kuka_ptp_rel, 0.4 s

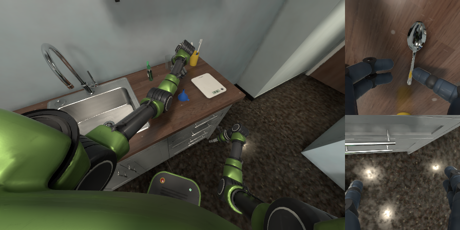R joints 9 8 85 28 -104 31, 550 -229 645, 39 6 -92, 68 -69 25, 126, tips 0 -75 146, 12 74 147, -12 74 147. L joints -8 59 49 -34 -90 -109, 808 175 946, 10 -8 -99, 40 92 -4, 26, tips 0 22 130, 12 -21 131, -12 -21 131. Torso joints 516. Camera 103 19 1509, 53 15 -84, 28 -96 0

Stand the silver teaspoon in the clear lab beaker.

L: PTP_REL {A1 0.68, A2 -0.41, A3 -3.85, A4 0.29, A5 4.89, A6 3.14}
L: GRIP(26.2)
